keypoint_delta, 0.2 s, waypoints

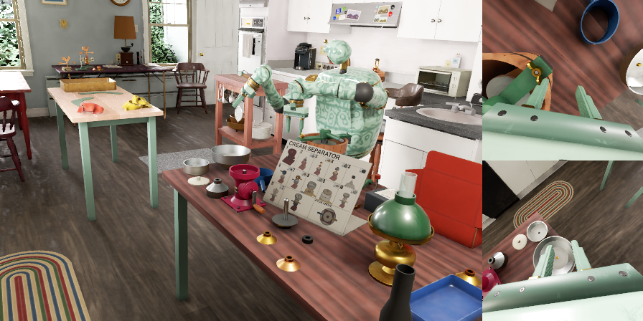R -16 395 2038, -64 77 -1, -1 1 100, 34. L 270 480 1859, 0 100 -1, -85 0 53, 53. Base. Camera 709, 1 32 95, 100 -4 0

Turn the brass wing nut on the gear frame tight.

R501500500 L516501498497500503505500498 B500500500
